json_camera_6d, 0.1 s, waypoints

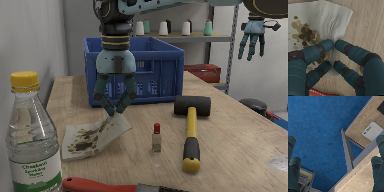R 432 -167 1064, -1 95 32, -67 23 -71, 112, tips 19 -66 131, 19 66 131, -19 66 131, -19 -66 131. L -63 25 607, -2 95 32, 98 -5 21, 0, tips 18 5 131, 19 -11 131, -19 -14 130, -19 3 130. Camera 296, 2 -95 -32
{"right": {"position": [0.432, -0.167, 1.064], "rotation": [0.743, 0.223, -0.631, -0.669, 0.229, -0.707], "gripper": 0.112, "thumb": [0.019, -0.066, 0.131], "index": [0.019, 0.066, 0.131], "middle": [-0.019, 0.066, 0.131], "ring": [-0.019, -0.066, 0.131]}, "left": {"position": [-0.063, 0.025, 0.607], "rotation": [-0.217, -0.320, 0.922, 0.976, -0.053, 0.211], "gripper": 0.000, "thumb": [0.018, 0.005, 0.131], "index": [0.019, -0.011, 0.131], "middle": [-0.019, -0.014, 0.130], "ring": [-0.019, 0.003, 0.130]}}

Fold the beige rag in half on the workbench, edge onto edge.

{"right": {"position": [0.432, -0.167, 1.064], "rotation": [0.743, 0.224, -0.631, -0.670, 0.228, -0.707], "gripper": 0.112, "thumb": [0.019, -0.066, 0.131], "index": [0.019, 0.066, 0.131], "middle": [-0.019, 0.066, 0.131], "ring": [-0.019, -0.066, 0.131]}, "left": {"position": [-0.039, 0.022, 0.611], "rotation": [-0.208, -0.314, 0.926, 0.978, -0.059, 0.200], "gripper": 0.000, "thumb": [0.018, -0.021, 0.114], "index": [0.019, 0.028, 0.103], "middle": [-0.019, 0.022, 0.106], "ring": [-0.019, -0.031, 0.102]}}
